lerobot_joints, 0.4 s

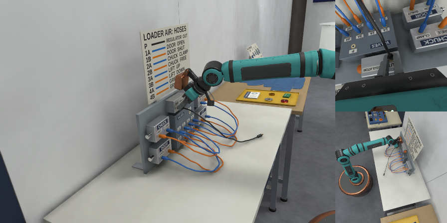R joints -25 4 91 -12 41 18, 796 307 241, 68 16 -71, -23 97 0, 13. Camera 63 1135 650, 66 -66 -36, -73 -68 -8
{"j1.pos": -24.9, "j2.pos": 4.4, "j3.pos": 90.9, "j4.pos": -12.3, "j5.pos": 41.2, "j6.pos": 17.8, "grip.pos": 12}

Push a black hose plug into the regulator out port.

{"j1.pos": -24.8, "j2.pos": 4.7, "j3.pos": 90.8, "j4.pos": -12.3, "j5.pos": 40.8, "j6.pos": 17.7, "grip.pos": 0}
